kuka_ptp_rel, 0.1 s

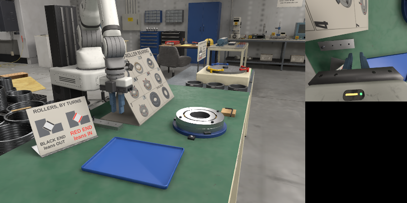R joints 31 35 121 1 23 -132, 440 -230 89, 1 0 -100, 98 18 1, 22. Torso joints 603. Base. Camera 1012 -834 389, -54 78 -31, 83 56 -1

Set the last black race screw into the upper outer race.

PTP_REL {A1 2.36, A2 -1.02, A3 2.98, A4 0.00, A5 -1.95, A6 -2.36}
